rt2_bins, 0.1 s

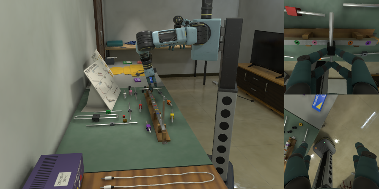R 292 -410 310, 0 0 -100, -57 -82 0, 112, tips 19 -66 131, 19 66 131, -19 66 131, -19 -66 131. L 368 41 109, -23 -9 -97, 39 -92 -1, 14, tips 19 14 130, 19 -16 130, -19 -6 126, -19 5 127. Base. Camera -39 1504 579, 30 -90 -33, -95 -31 -1

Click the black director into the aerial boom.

0 128 128 128 128 128 128 0 128 128 128 128 128 128 128 128 128 128 128 128 128 128 127 128 128 128 255 128 128 128 128 128 128 128 128 128 128 128 128 128 128 128
